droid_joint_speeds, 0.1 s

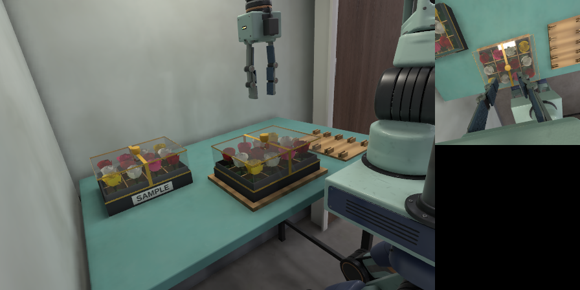R joints 79 27 120 115 -23 79 48, 328 119 269, 0 2 -100, 0 -100 -2, 52. Torso joints 295. Base. Camera -174 558 371, 82 -45 -35, -52 -84 -12

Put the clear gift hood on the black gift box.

done
